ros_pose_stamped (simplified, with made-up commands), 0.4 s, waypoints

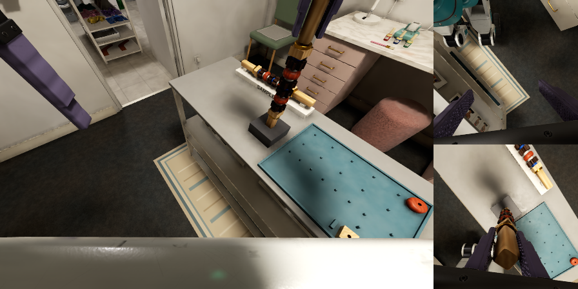R 555 -202 1109, 0 0 -100, -14 -99 0, 40. L 300 270 1084, 0 0 -100, -11 99 0, 128. Camera 142 0 1258, 57 0 -82, 0 -100 0
right_pose: {position: {x: 0.5548, y: -0.2021, z: 1.1085}, orientation: {x: -0.998, y: 0.069, z: 0.001, w: 0.001}}
right_gripper: {position: 0.0405}
left_pose: {position: {x: 0.2999, y: 0.2700, z: 1.0844}, orientation: {x: -0.053, y: 0.999, z: 0.000, w: 0.002}}
left_gripper: {position: 0.1280}

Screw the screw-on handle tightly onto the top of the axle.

right_pose: {position: {x: 0.5548, y: -0.2021, z: 1.1089}, orientation: {x: -0.938, y: -0.346, z: 0.001, w: 0.000}}
left_pose: {position: {x: 0.3000, y: 0.2702, z: 1.0842}, orientation: {x: -0.054, y: 0.999, z: 0.000, w: 0.002}}
